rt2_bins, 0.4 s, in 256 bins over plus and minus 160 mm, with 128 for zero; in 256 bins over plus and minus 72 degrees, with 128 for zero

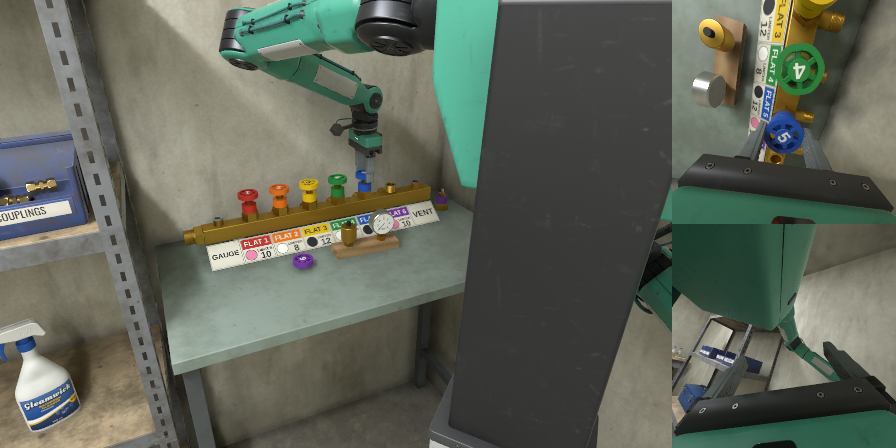R 154 22 331, -13 79 60, 90 -16 41, 110. L 512 518 151, 1 0 -100, 60 80 1, 49. Base. Camera -581 -15 609, 77 45 -45, 49 -87 -2

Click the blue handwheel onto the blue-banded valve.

0 130 129 128 128 128 128 0 129 129 146 128 128 128 164 128 128 128
